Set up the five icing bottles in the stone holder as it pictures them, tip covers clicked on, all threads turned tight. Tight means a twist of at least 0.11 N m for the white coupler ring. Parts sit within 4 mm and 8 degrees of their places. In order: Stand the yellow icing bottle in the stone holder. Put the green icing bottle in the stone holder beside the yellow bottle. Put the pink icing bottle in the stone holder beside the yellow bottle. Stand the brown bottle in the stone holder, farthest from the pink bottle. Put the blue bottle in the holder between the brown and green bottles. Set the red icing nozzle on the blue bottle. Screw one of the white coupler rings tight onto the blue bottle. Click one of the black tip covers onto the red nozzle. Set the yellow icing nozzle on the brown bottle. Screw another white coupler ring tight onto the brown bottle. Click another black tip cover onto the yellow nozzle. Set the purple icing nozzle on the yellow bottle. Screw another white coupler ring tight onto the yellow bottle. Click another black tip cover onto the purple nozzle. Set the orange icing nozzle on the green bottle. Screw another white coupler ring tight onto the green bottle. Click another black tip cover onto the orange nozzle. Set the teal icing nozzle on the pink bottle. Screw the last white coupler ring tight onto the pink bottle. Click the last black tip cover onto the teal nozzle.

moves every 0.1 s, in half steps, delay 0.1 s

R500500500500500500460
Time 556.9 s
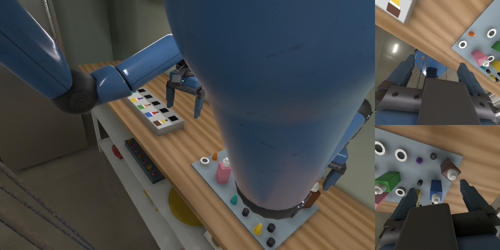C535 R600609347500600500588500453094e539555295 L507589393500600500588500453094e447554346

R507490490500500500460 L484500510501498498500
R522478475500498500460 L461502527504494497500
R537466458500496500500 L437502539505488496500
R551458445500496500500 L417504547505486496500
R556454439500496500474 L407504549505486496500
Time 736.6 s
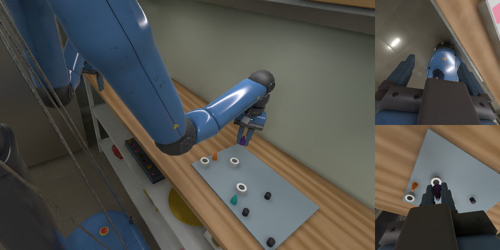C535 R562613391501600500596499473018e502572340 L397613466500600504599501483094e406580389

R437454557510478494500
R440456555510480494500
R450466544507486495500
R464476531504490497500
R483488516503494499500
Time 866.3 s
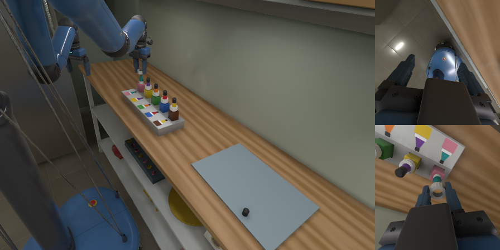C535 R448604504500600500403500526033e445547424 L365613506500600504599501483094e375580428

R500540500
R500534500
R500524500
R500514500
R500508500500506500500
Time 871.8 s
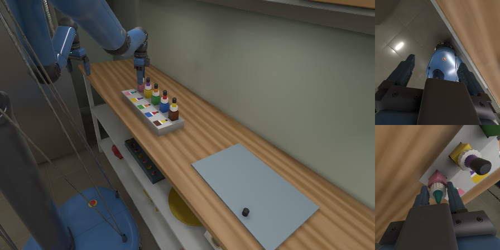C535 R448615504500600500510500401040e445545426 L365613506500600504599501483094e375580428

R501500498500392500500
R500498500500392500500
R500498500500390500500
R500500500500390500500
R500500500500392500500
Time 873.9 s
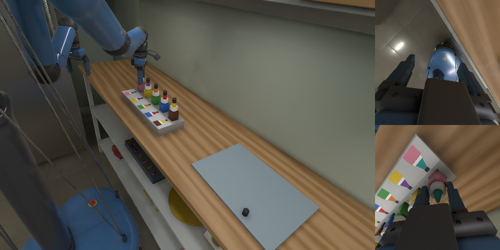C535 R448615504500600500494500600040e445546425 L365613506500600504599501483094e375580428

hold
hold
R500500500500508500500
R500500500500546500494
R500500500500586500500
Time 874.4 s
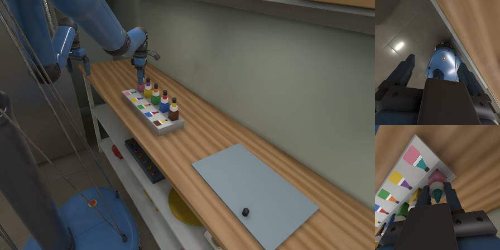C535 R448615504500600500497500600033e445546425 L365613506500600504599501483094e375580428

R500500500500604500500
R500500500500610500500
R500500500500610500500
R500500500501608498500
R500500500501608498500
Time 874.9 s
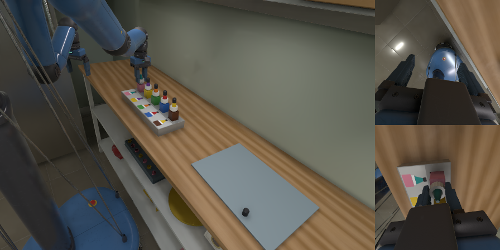C535 R448615504500600500579501561033e445546425 L365613506500600504599501483094e375580428

R502500501500610500500
R502502501500610500500
R502502501501610498500
R502502501501610498500
R502502501500608500500
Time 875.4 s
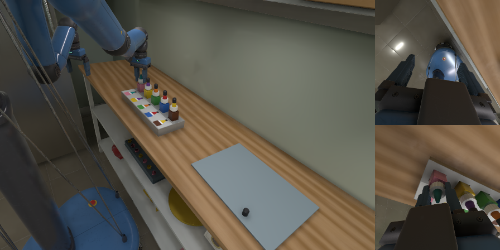C535 R448615504500600500593500462033e445546425 L365613506500600504599501483094e375580428

R500502500500608500500
R500502500500610500500
R500502500500610500500
R500502500498610499500
R501502498498610499500
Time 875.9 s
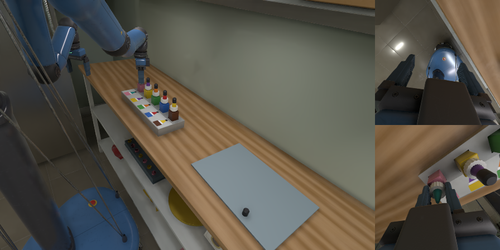C535 R448615504500600500514500401033e445546425 L365613506500600504599501483094e375580428

R501502498500608500500
R501504498500608500500
R501504498500610500500
R501504498500610500500
R501504498499602502500
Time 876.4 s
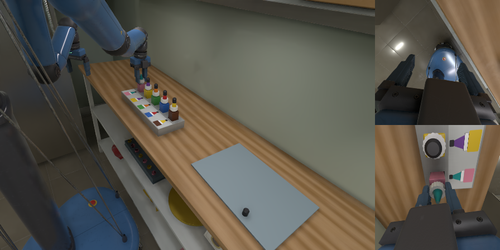C535 R448616505500600500422501438033e445546425 L365613506500600504599501483094e375580428

R501504498499564502500
hold
hold
hold
R499504497500500500510
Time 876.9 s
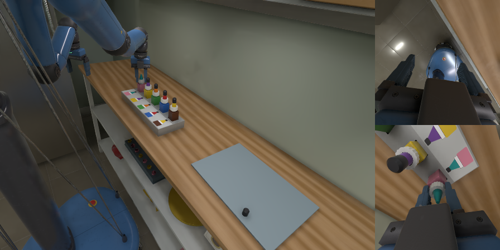C535 R448616505500600500402500482033e445545425 L365613506500600504599501483094e375580428

R499504497500500500508
hold
hold
hold
hold
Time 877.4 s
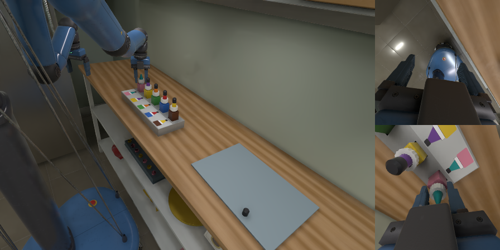C535 R448616504500600500402500483041e445546425 L365613506500600504599501483094e375580428

R500498500500474500500
R500498500500430500500
R500498500500400500500
R500498500500392500500
R500498500500390500500
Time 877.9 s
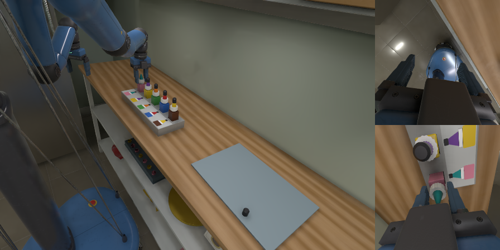C535 R448616504500600500426500433041e445546425 L365613506500600504599501483094e375580428

R500498500500390500500
R500500500500392500500
R498500499500392500500
R498498499500390500500
R500498500500390500500
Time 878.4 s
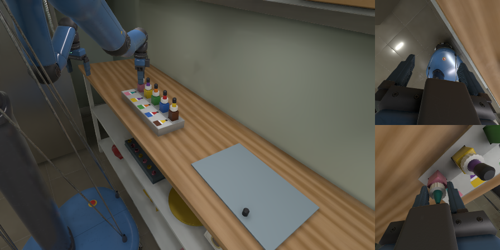C535 R448616504500600500520500402041e445546425 L365613506500600504599501483094e375580428

R500500500500392500500
R500500500500392500500
R500498500500390500500
R500498500500390500500
R500500500500392500500
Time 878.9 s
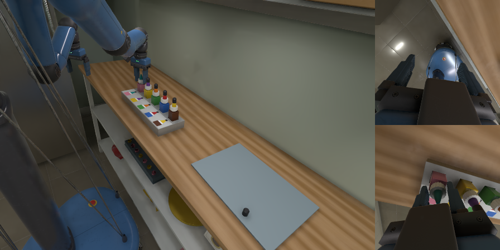C535 R448616504500600500595500469041e445546425 L365613506500600504599501483094e375580428

R501500498500392500500
R500498500500390500500
R500498500500390500500
R500498500500390500500
R499500497500392500500
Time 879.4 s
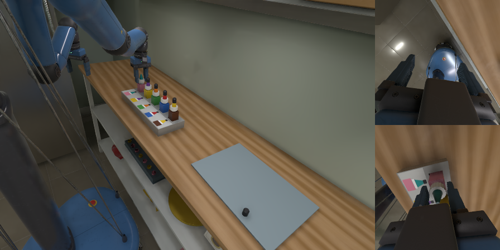C535 R448616504500600500575500566041e445545426 L365613506500600504599501483094e375580428

R500500500500392500500
R500500500500390500500
R500498500502416501500
R498500499500460500500
R500500500
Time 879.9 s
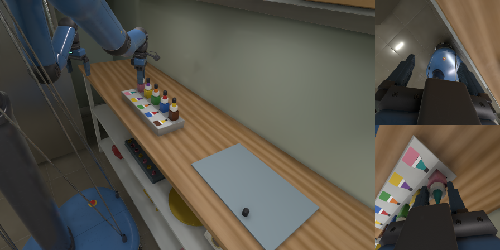C535 R448616504500600500496500600041e445545425 L365613506500600504599501483094e375580428

hold
hold
R501500498502500501488
hold
hold
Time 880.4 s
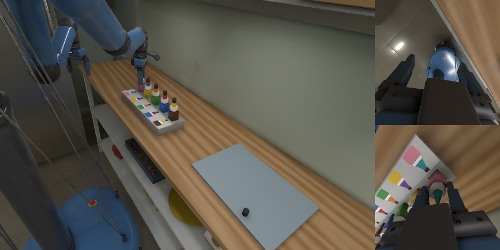C535 R448616504500600500494500600041e445546425 L365613506500600504599501483094e375580428

hold
hold
hold
R500498500500526500493
R500498500500570500504
R500500500498598499500
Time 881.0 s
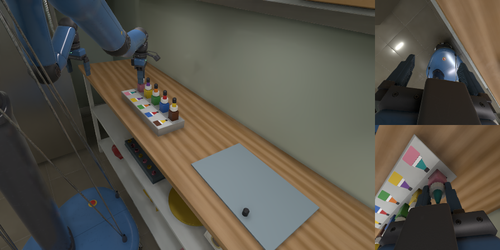C535 R448616504499600500502500600033e445546425 L365613506500600504599501483094e375580428

R500500500498606499500
R500500500501610498500
R500500500501610498500
R500500500500610500500
R500500500500608500500
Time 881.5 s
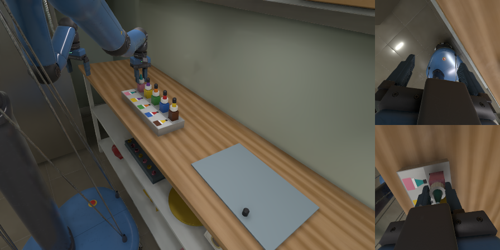C535 R448616504500600500585500553033e445546425 L365613506500600504599501483094e375580428

R503500499500608500500
R501500498500610500500
R500500500500610500500
R500500500498610499500
R500502500498610499500
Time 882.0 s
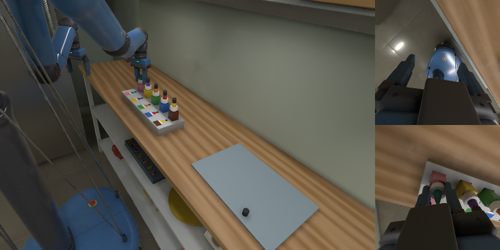C535 R448616504500600500588500453033e445546425 L365613506500600504599501483094e375580428

R501502498500608500500
R501502498500608500500
R501502498500610500500
R501502498500610500500
R501502498500608500500
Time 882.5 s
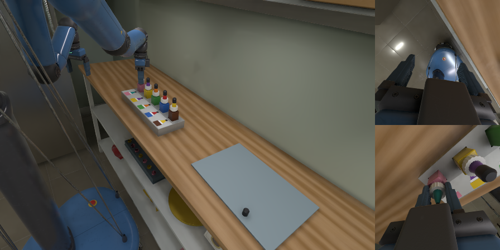C535 R448616504500600500504500400033e445546425 L365613506500600504599501483094e375580428

R500502500500610500500
R500502500500610500500
R501502498499610502500
R501502498499610502500
R500504500500584500500
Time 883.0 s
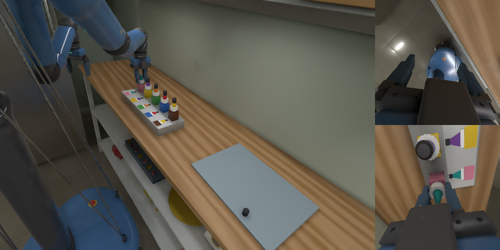C535 R448616504500600500416500446033e445545425 L365613506500600504599501483094e375580428

R500502500500540500500
hold
hold
R501502498500500500510
R501502498500498500508
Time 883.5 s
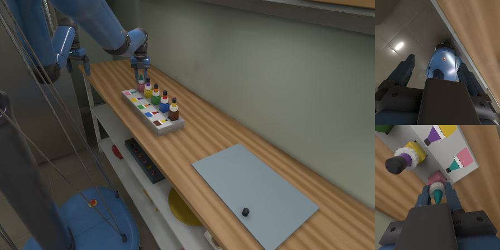C535 R448616504500600500402500482033e445545425 L365613506500600504599501483094e375580428

hold
R500502500
R499498502500492500500
R499498502500456500500
R498498499500416500500
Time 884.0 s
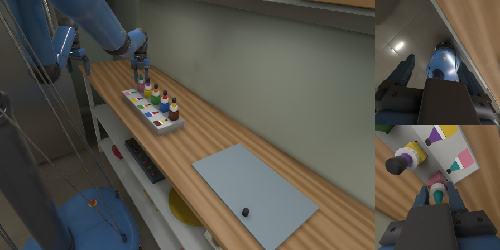C535 R448617504500600500402500480041e445545425 L365613506500600504599501483094e375580428

R499500497500398500500
R500500500500394500500
R500498500500394500500
R500498500500394500500
R500500500500394500500
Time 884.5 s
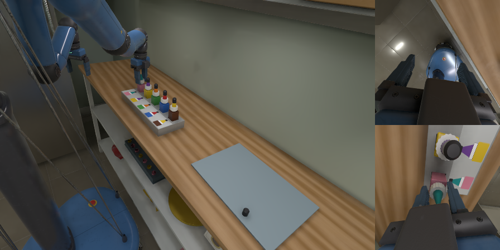C535 R448616504500600500456500410041e445545425 L365613506500600504599501483094e375580428

R500498500500394500500
R500498500500394500500
R500500500500394500500
R500500500500396500500
R501498498500396500500
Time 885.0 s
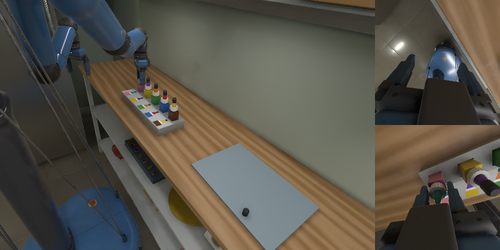C535 R448616504500600500553500415041e445545425 L365613506500600504599501483094e375580428

R501498498500394500500
R500500500500394500500
R500500500500394500500
R500498500500394500500
R500498500500394500500
